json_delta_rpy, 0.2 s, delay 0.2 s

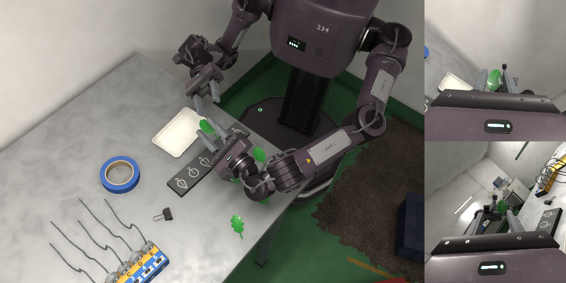R 529 -133 187, 78 60 16, 52 -48 -70, 52. L 599 -98 187, -31 -94 15, -62 32 72, 34. Camera 1175 232 1114, -49 -26 -83, -50 87 2

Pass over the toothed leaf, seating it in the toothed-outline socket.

{"right": {"position": {"x": 1.7, "y": 2.4, "z": 0.9}, "rotation": {"roll": 0.8, "pitch": 0.3, "yaw": 0.5}}, "left": {"position": {"x": -5.3, "y": -1.6, "z": 5.1}, "rotation": {"roll": -1.5, "pitch": 1.8, "yaw": -0.7}, "grip": 0.23}}
